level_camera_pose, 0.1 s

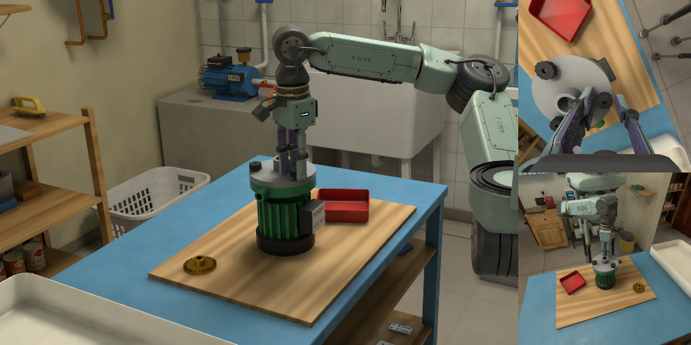R 47 468 1211, 0 100 0, 46 0 -89, 35. Base. Camera 676, -2 37 93, 100 6 0
R512617553500600500546500411035 B500500500

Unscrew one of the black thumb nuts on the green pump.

R512617553500600500495500400035
